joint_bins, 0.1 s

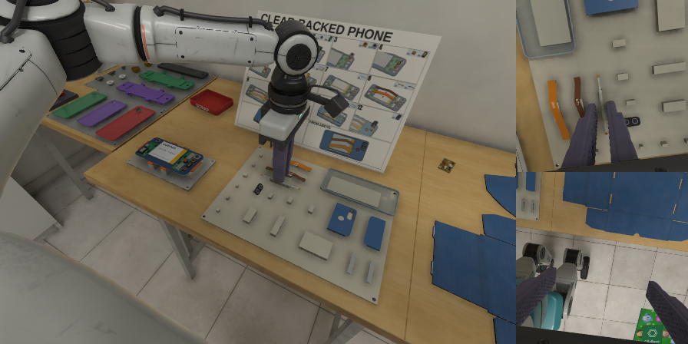R joints 170 58 -122 107 -41 115 -132, 279 -304 1199, 0 0 -100, 0 -100 0, 128. L joints 101 35 -104 91 99 -83 -35, 501 171 893, 0 0 -100, -100 -1 0, 14. Torso joints 316. Base. Head 28 46. Camera 141 38 1287, 61 33 -72, 47 -88 0

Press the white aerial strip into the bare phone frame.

128 128 128 128 128 128 128 255 127 128 128 128 127 129 128 29 128 128 128 128 128 128
